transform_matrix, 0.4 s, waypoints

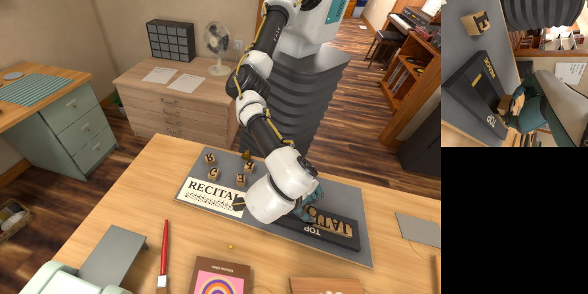R 431 -442 67, 55 39 -74, -57 82 1, 17, tips 15 24 124, 15 68 125, 7 45 63, -10 43 56, -22 42 51. Base. Camera 505 -797 559, -57 43 -70, 58 81 2
matrix: -0.610 -0.575 0.545 0.431 -0.418 0.818 0.394 -0.442 -0.673 0.012 -0.740 0.067; gripper: 0.017; thumb: 0.015 0.024 0.124; index: 0.015 0.068 0.125; middle: 0.007 0.045 0.063; ring: -0.010 0.043 0.056; little: -0.022 0.042 0.051
base: 0.000 0.000 0.000

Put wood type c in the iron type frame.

matrix: -0.609 -0.578 0.543 0.430 -0.425 0.816 0.391 -0.442 -0.669 0.007 -0.743 0.063; gripper: 0.002; thumb: 0.016 0.037 0.121; index: 0.017 0.056 0.122; middle: 0.007 0.044 0.062
